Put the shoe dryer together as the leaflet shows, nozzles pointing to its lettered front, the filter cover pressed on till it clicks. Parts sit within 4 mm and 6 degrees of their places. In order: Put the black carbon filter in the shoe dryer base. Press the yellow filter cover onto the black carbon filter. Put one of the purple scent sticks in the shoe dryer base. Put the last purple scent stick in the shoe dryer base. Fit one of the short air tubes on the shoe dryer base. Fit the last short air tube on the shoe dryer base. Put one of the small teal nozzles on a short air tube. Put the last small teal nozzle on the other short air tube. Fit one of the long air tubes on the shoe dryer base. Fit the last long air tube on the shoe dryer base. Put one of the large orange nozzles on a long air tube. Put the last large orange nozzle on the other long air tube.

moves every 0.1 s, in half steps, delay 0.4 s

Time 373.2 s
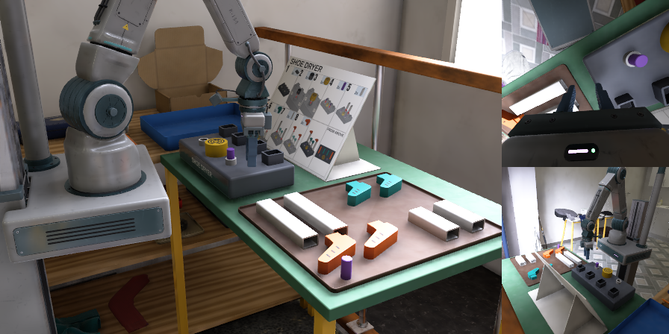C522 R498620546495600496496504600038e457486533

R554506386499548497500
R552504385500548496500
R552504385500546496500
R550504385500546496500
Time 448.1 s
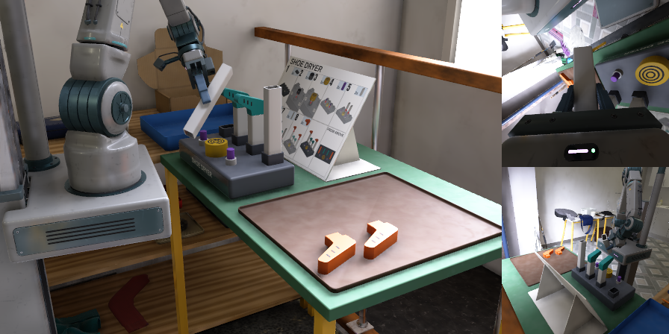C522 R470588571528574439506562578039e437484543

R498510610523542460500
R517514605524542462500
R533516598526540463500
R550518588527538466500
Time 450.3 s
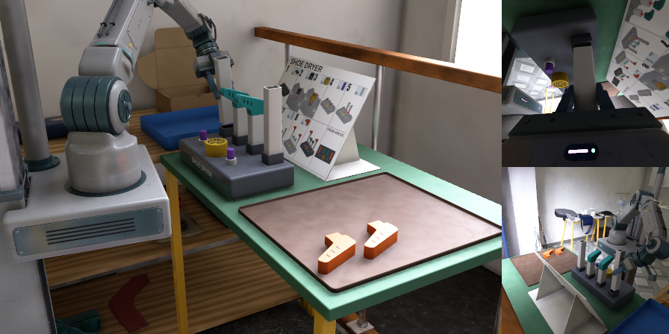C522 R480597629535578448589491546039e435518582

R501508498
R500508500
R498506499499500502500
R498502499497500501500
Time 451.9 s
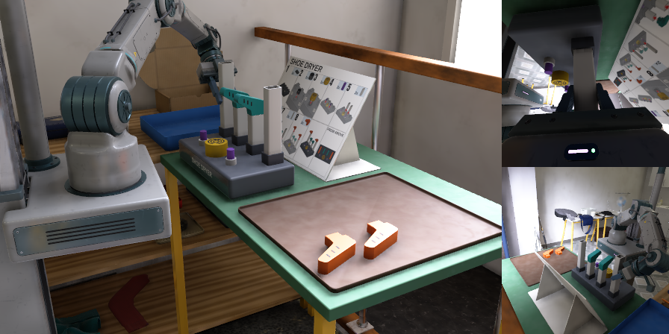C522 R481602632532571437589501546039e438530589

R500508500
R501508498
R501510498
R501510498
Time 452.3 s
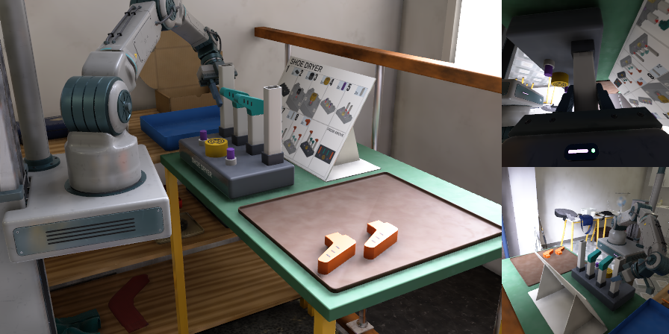C522 R481604632532571437589502546039e438532590

R501508498
R501506498
R500504500
hold
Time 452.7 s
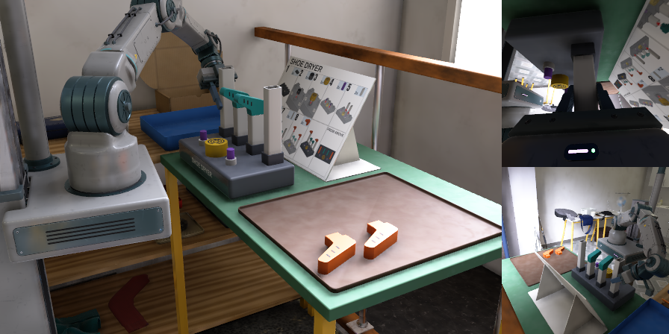C522 R481606632532571437589502546039e438534590

hold
R500500500
hold
hold
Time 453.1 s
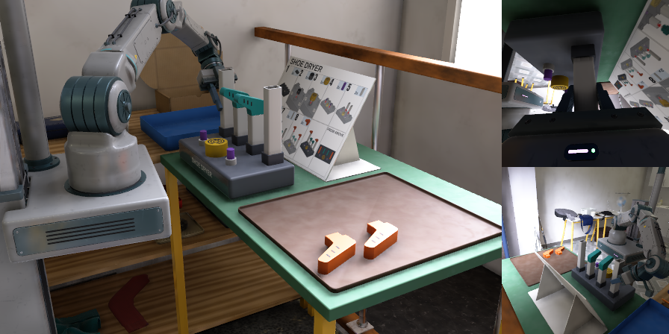C522 R481607632532571437589501546039e438534590

hold
R500500500500500500515
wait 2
R496490509
R490478518
R486472524
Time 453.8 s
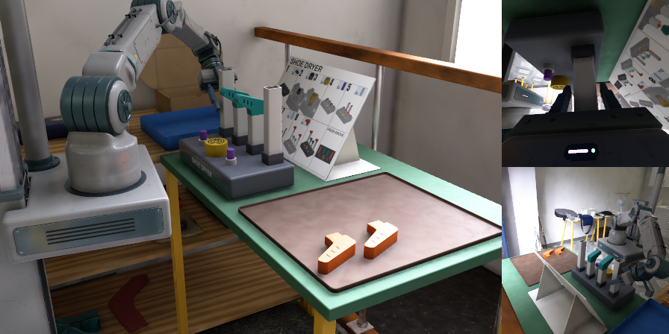C522 R481607632532570436589502546054e438534590

R482470523
R469472513503498503500
R451472497506496507500
R435474473508492512500
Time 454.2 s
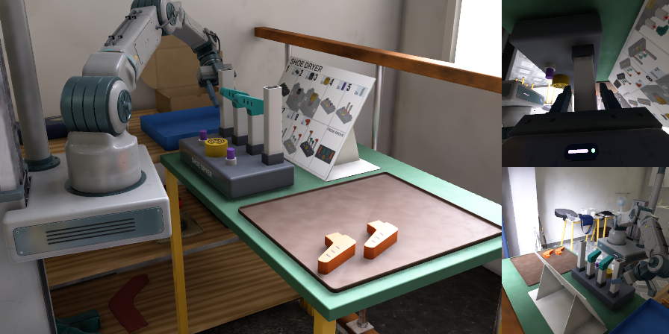C522 R480604634532571437589501546054e438536591

R429478453511488515500
R435480432512486518500
R449484414514484519492
R473490398514484519500
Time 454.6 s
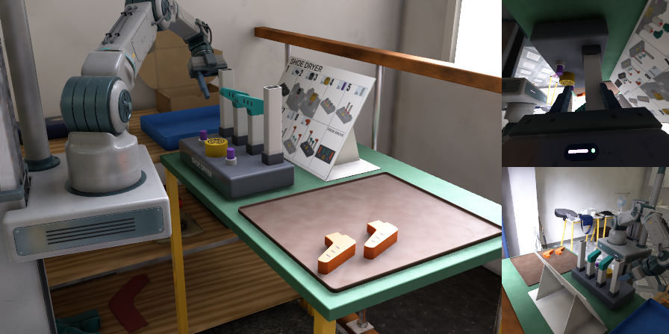C522 R472598636531573439588503548054e435533590

R492494388514486519500
R514500384510490517500
R529504384509496515500
R541508387512504512500
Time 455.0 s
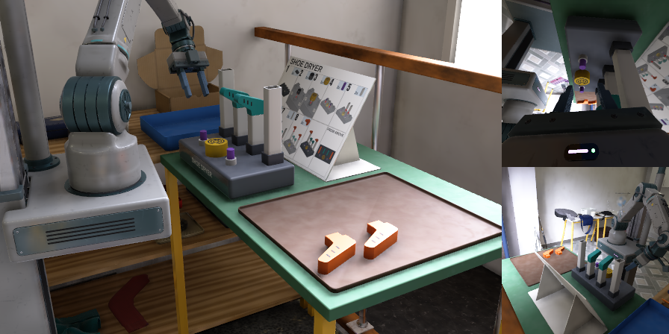C522 R459594620527582450581509558046e429508576

R548510390518514510500
R553512394521524511500
R555514399523530512500
R558516403524534510500
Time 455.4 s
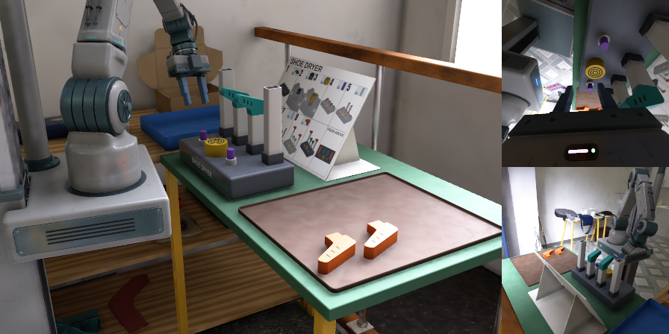C522 R463595596520589459576512564046e431490555

R560516404525536508500
R562518403524536506500
R564520403520536504500
R566520404519536501500
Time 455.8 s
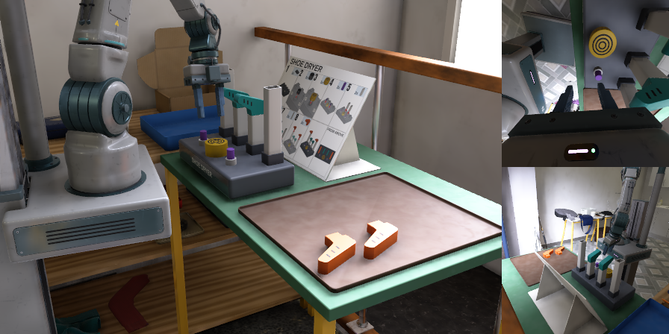C522 R474598573506596472586509551046e436481537

R568520405519536501500
R568522405520534500500
R568526405520534498500
R567526407519536497500
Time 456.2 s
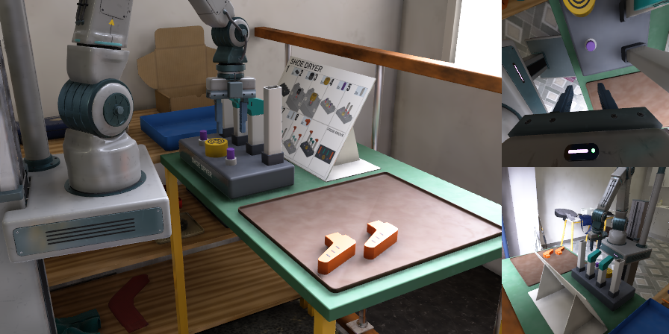C522 R487602553497599489596506527046e440479526

R568526405519536495500
R567528407520536493500
R566528404520536493500
R565530406522536494500
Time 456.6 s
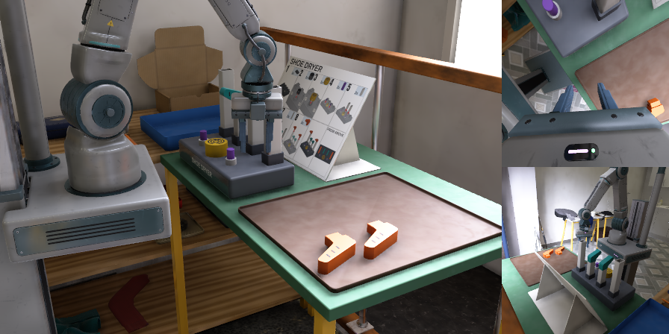C522 R501607532497600505600503502046e448479520

R565532406523536492500
R563532405526538489500
R561532406527538487500
R558536407524536488500
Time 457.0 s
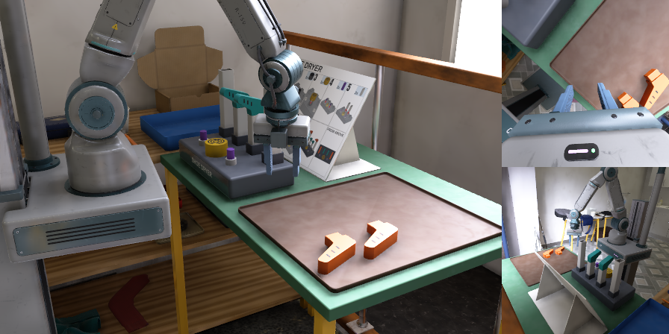C522 R516613512504598520597501475046e462483511

R555538410520530489500
R544538421513520490500
R531534437503512493500
R518526462
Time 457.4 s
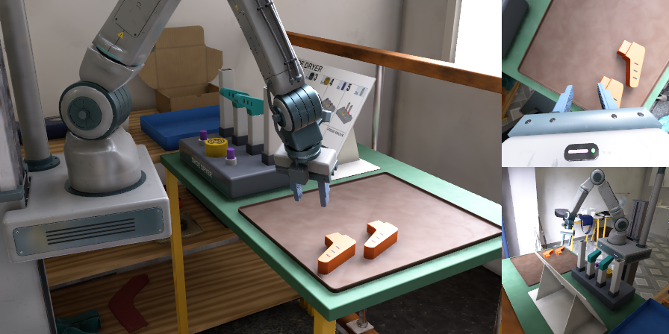C522 R529620492519592535586502450046e475491495

R510520480499502497500
R503514493
R501506498
R499502502
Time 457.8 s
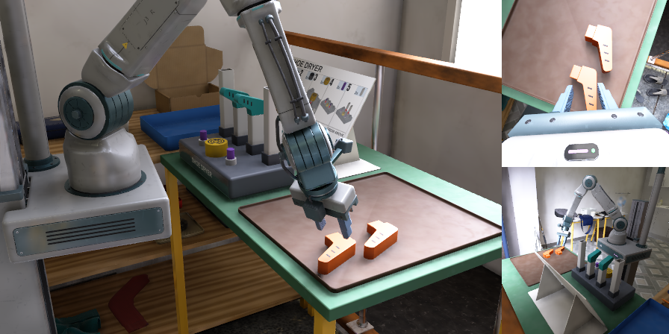C522 R538628476529588539579501438046e484500481

hold
hold
hold
R497512501
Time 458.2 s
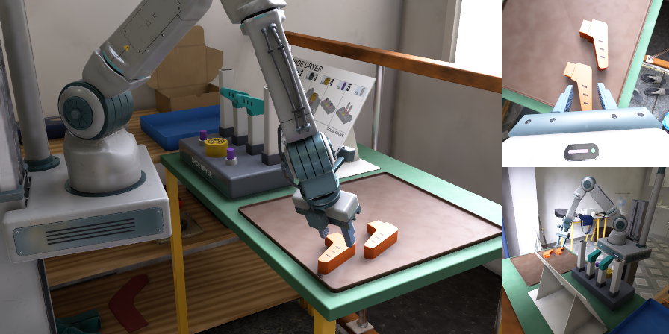C522 R538630475530587539579501438046e486503478

R497526501
R498538499498498499500
R498540499
R497534501
R500524500
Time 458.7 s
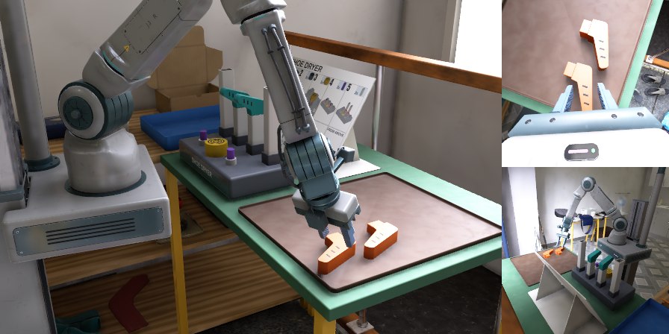C522 R538631475530587539579501438046e486503478

R500514500
R500508500500500500472
hold
hold
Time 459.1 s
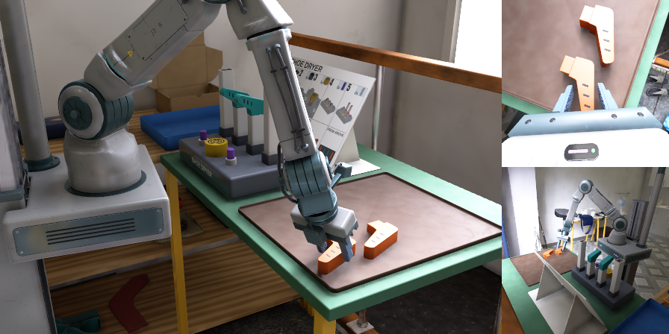C522 R538639475530588538579500439046e490509475

hold
R500498500
R500484500
R500470500
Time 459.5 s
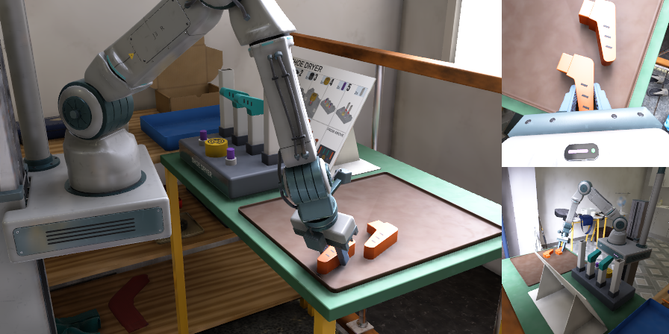C522 R538641475530588538579500439030e491510474

R504466502498500499500
R509470504494500500500
R514478508490500498500
R518484514484498498500
R525484519476498496500
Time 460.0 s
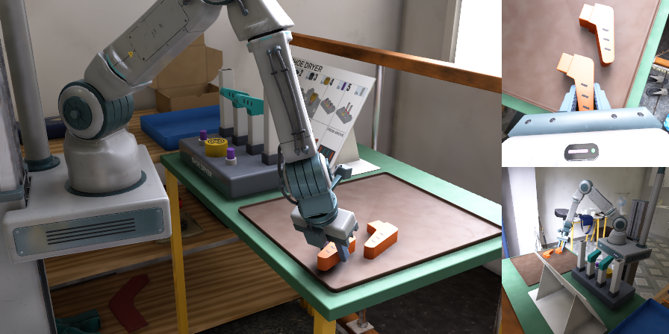C522 R538638475530588538579500439030e489508475

R529480523466498494500
R530474532461498490500
R529466540458498487500
R524460547458500487500
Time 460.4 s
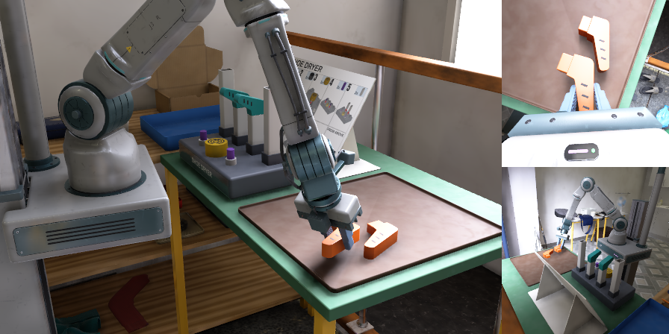C522 R541633477531590532579494439030e487503481

R516454550459500485500
R508444560460500481500
R498434562463502480500
R486426574463502480500
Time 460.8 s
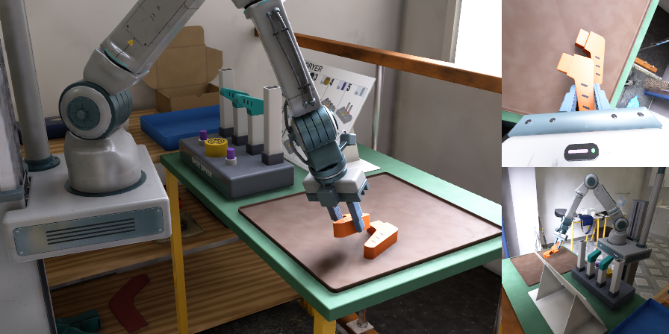C522 R547628483536593507579473445030e484497493

R477422581464502478500
R467420579468502478500
R461420579470502479500
R453420580472500480500
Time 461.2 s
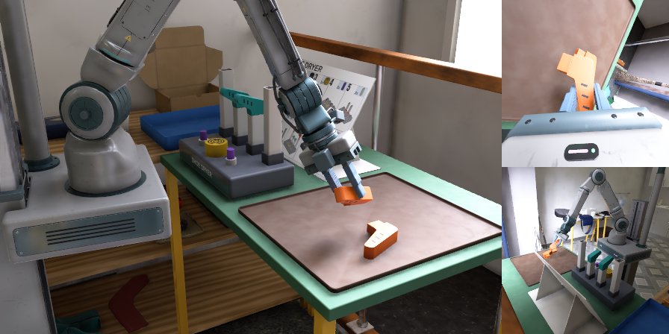C522 R549616495548586480574449457030e476491502

R450422579474500478500
R448424578479500478500
R445424581479500478500
R442426582479500478500
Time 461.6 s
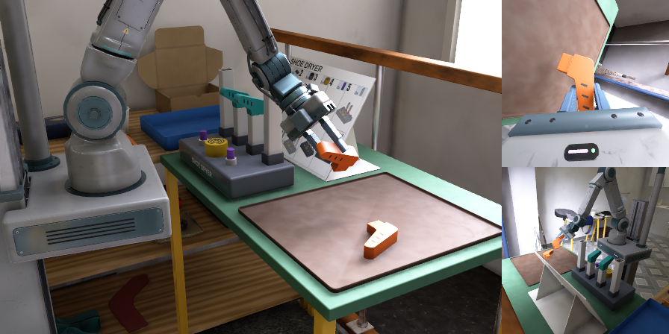C522 R542599513560569460564428471030e464485515

R440430581481498479500
R439432583482498480500
R439436585484498480500
R439444585489496485500
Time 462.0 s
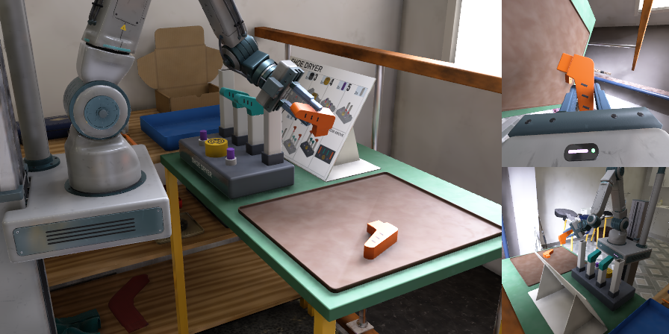C522 R531582530570551450551415485030e454481522

R442452582493496491500
R451464571496496494500
R463478558
R478492538500498500500
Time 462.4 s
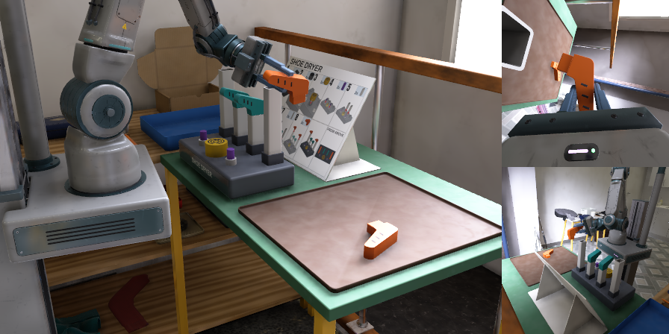C522 R518568548577533446538407497030e448481528

R487504521e509506510
R495508507
R502506501
hold
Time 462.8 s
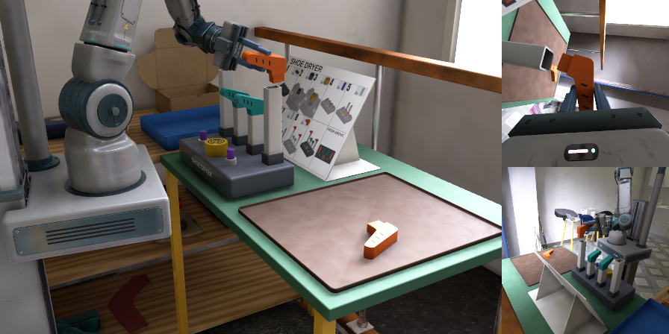C522 R507560564580527447533406502030e445482534

hold
hold
R499504497497502501500
R499508497497504503500
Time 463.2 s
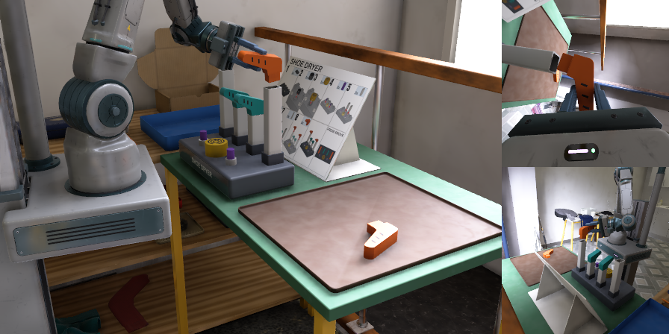C522 R505561566580528447533406502030e447483535

R501512498
R501512498
R498510499
R498506499
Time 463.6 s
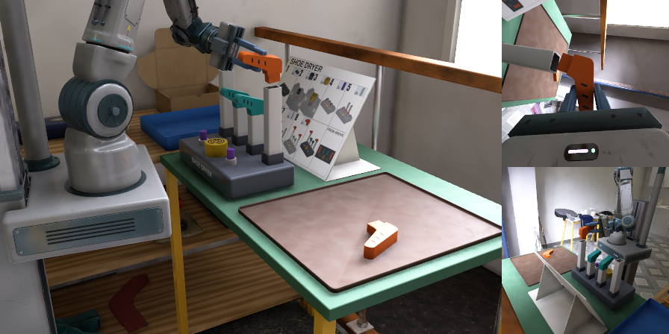C522 R505561566580527446534406502030e447483536

R500504500497500501500
R501502498496500500500
R500502500491500501500
R498502504488500504500
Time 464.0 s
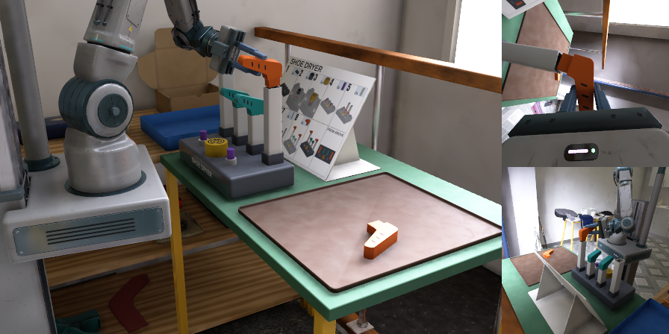C522 R505563566579528446535406503030e448484537

R501500507485500505500
R503500508484500502500
R501502507484500502500
R501504507487500501500
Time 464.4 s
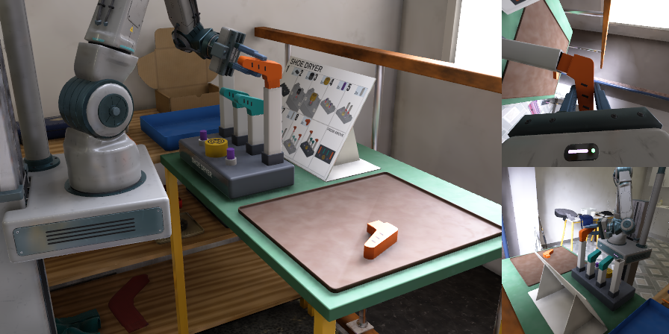C522 R505564566579526444535407507030e449485538

R502506505493500501500
R501510503497500501500
R499510502
R500510500
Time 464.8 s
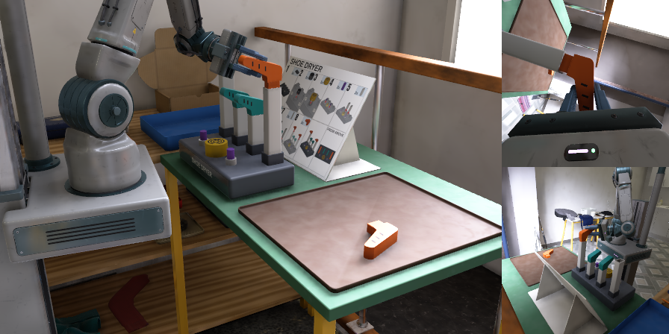C522 R505564568578521442538409518030e451487542

R500512500
R501512498
R500508500
R500504500
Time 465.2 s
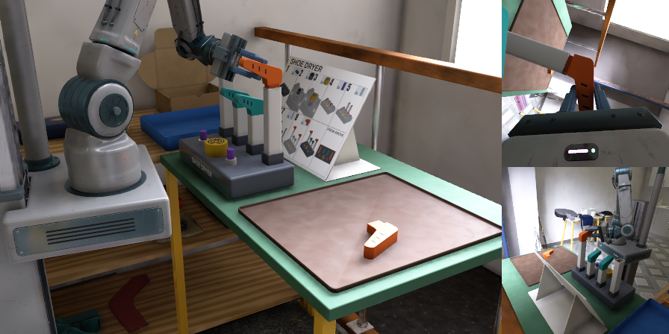C522 R505566568578520441538410520030e453489545

R500502500
hold
hold
R500502500499500502516
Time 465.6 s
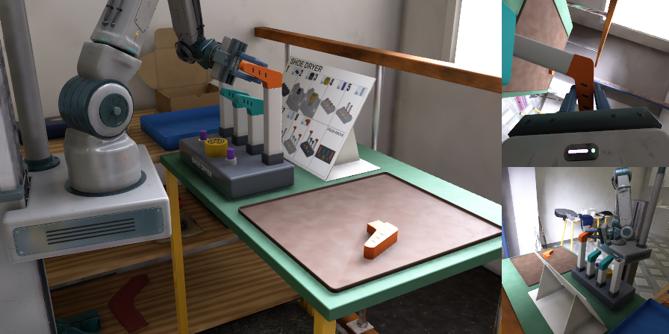C522 R505568568578520441538410520030e454490546

hold
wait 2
R494496504
R481494514501500498500
R467490523
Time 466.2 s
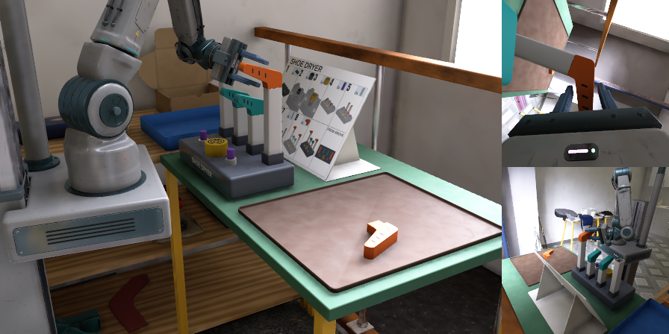C522 R505569568578520441538410520046e454490546

R458488528
R458486517501500503500
R467484497503502508500
R478482469505504513500
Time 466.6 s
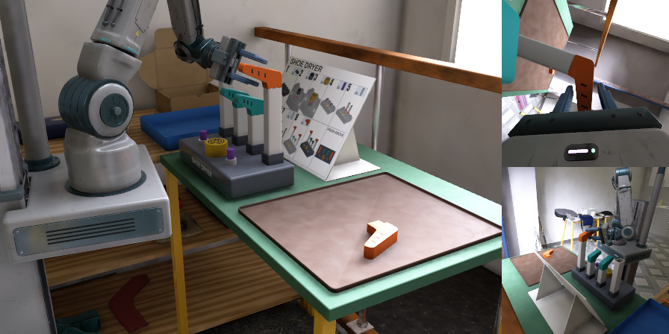C522 R504568570578520441538410520046e453490547

R490482442509506519500
R503488421516508524500
R515496407520510530500
R529506399521512533500
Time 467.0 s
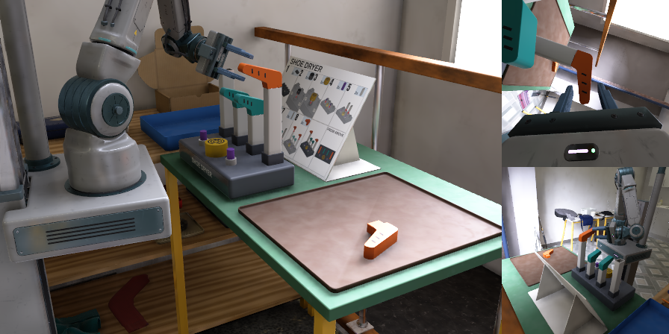C522 R495565573578522441540410519046e449489546

R542516399524512532500
R552528402524512530500
R560538408525514528500
R567550417525514523500
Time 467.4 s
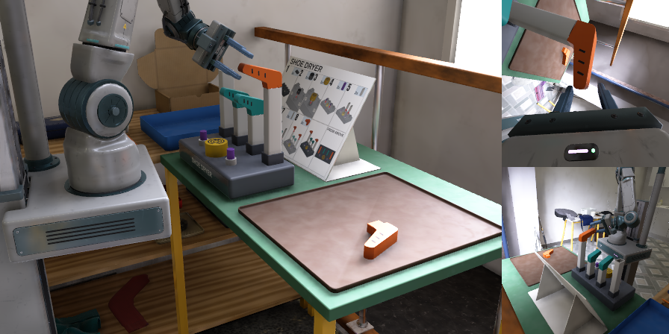C522 R496563557569541440556417507046e442480529

R572558426526514520500
R575566434527512518500
R579570442529510514500
R580576449531508509500
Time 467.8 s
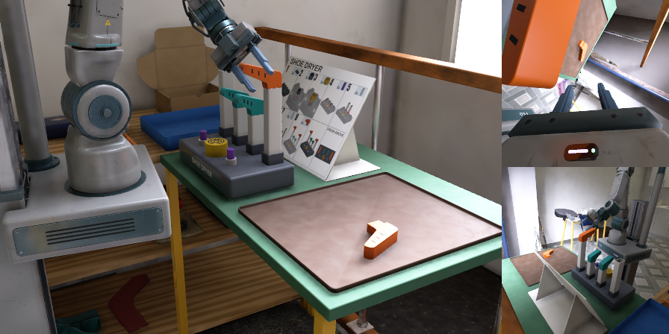C522 R506568536551565444572432487046e435476514

R579580455532508507500
R578582459535506504500
R577586461539504501500
R574584462539504499500
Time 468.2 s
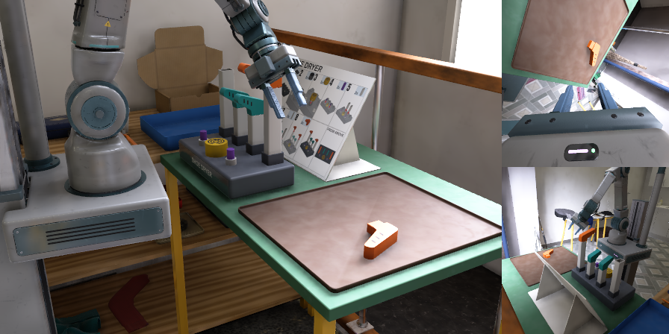C522 R522582522536582455579447468046e444477513

R571582465542502498500
R565578464543500496500
R557568463544500494500
R548558464544498494500
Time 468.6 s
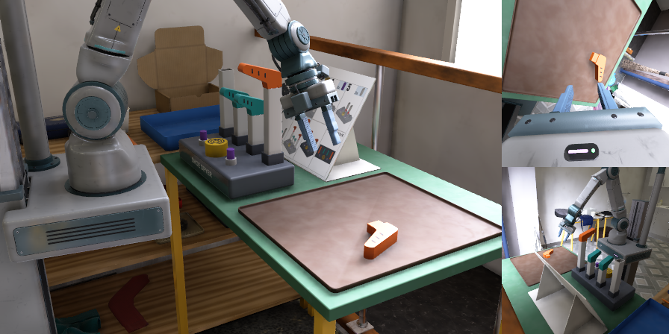C522 R538600512531592476578461452046e462483509

R541552463544496494500
R536544461544496494500
R528534460541496495500e485624314
R521526461536496496500e469628335
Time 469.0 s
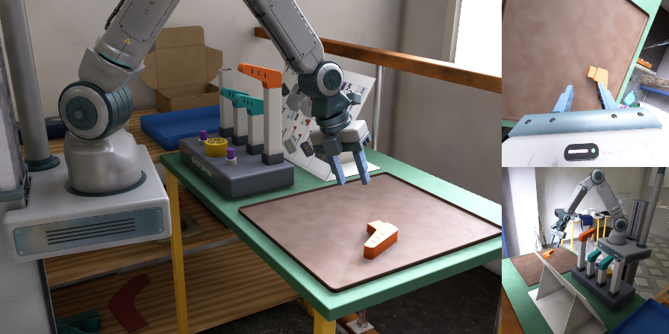C522 R553616504533594504577475441046e478493489

R515518463529498497500e464618372
R510514470520498498500e467592413
R505512478512498496500e477564447
R503510488e486540470
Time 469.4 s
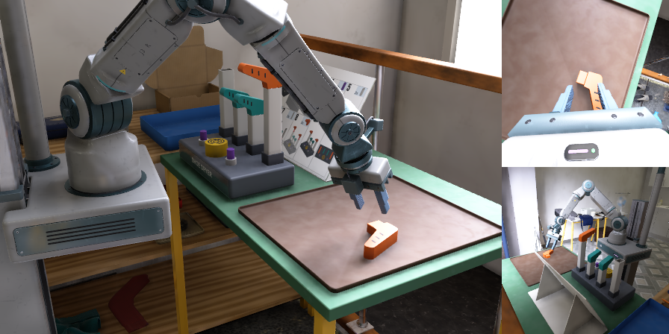C522 R560626495536587532577491437046e480514451

R499508497e496520488
Re501506498
R500502500
hold
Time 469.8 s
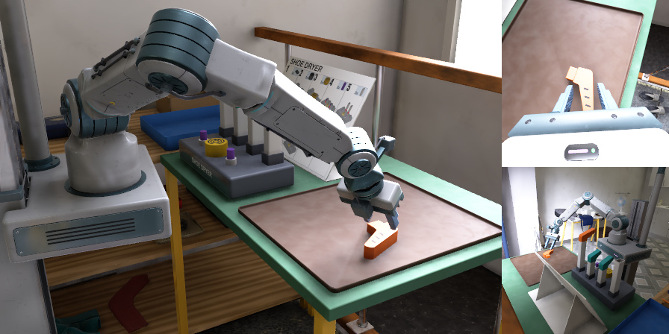C522 R563629488537580546578500438046e474534431

hold
hold
R499512502500498500500
R498526504
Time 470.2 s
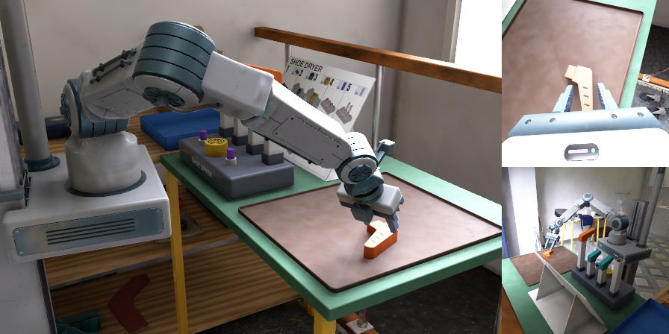C522 R563630488538580547578500438046e473537429

R499538502
R499540502
R497536501500498500500
R499526502
R500516500
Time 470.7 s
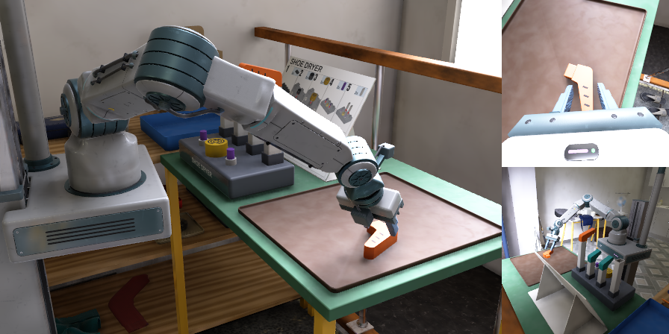C522 R563633488537580547579500439046e474539429

R500508500500500500472
hold
hold
hold
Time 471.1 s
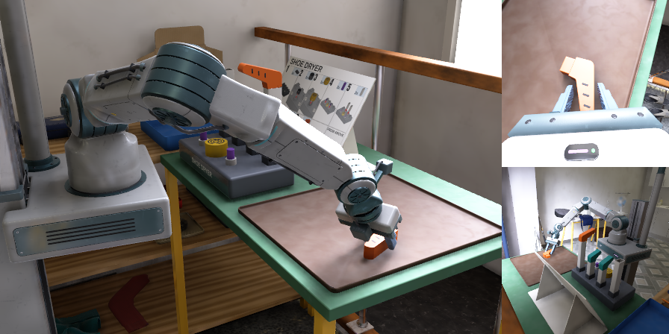C522 R562640488537580548579500439046e476544428

R500496500
R500482500
R501464503
R506450511498502499500e500450520
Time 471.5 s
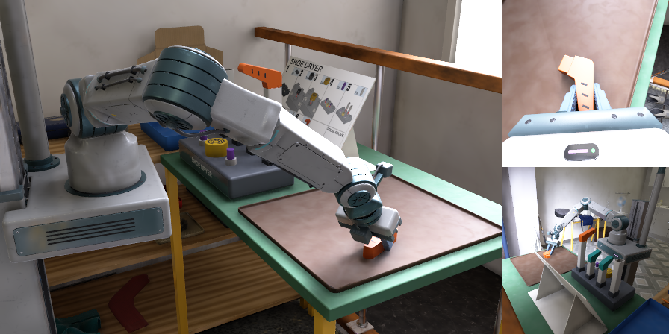C522 R562641488537580548580500439030e476545428

R513442525494506500500e514428540
R522438550484510496500e534394586
R529436571478514495500e547368637
R528442579474516494500e545368666
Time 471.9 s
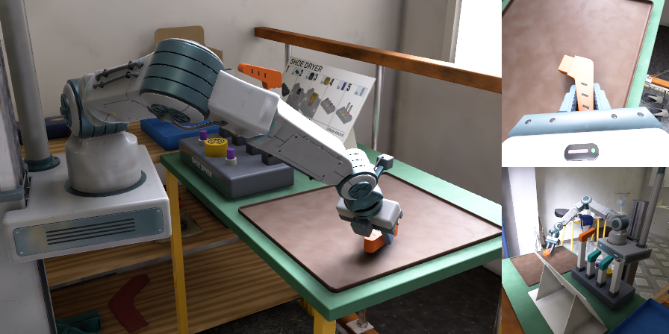C522 R563636488537580548579500439030e475542428

R522448576474516494500e532386678
R515452573476516494500e517406683
R510454574477514497500e501428678
R507454577479514498500
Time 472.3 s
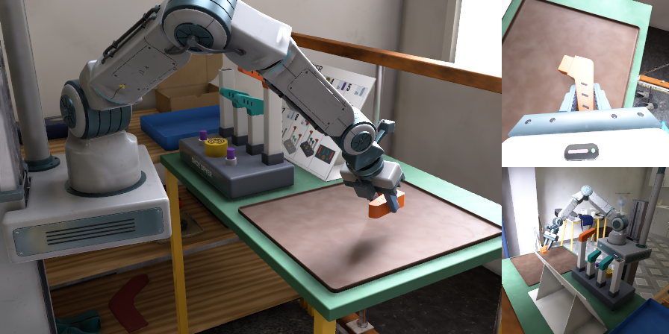C522 R568623500542584534574490433030e481521446

R500454578479514498500
R494454582477512497500
R487452592475512498500
R478448604472512499500
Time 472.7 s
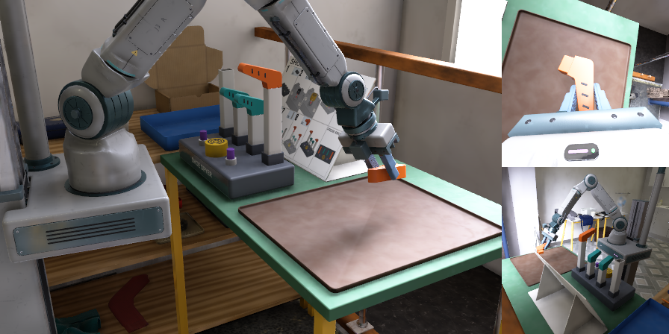C522 R571613516548586515566476429030e485501484

R467444610472512499500
R458444610472510499500
R451446607473506497500
R443448604473502497500
